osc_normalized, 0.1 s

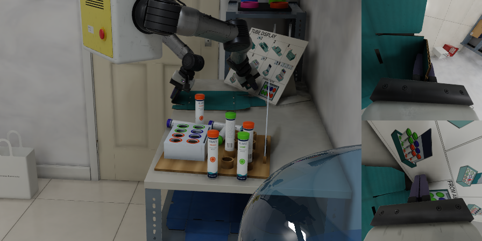R 686 81 910, 64 8 -77, 74 -36 57, 0. L 338 202 889, -38 30 -88, -71 51 48, 3. Base. Camera -741 -1607 1528, 49 80 -34, 85 -53 0

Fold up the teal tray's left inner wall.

[0.000, 0.000, 0.000, 0.000, 0.000, 0.000, 0.89, 0.000, 0.000, 0.000, 0.000, 0.000, 0.000, 1.00, 0.000, 0.000, 0.000]
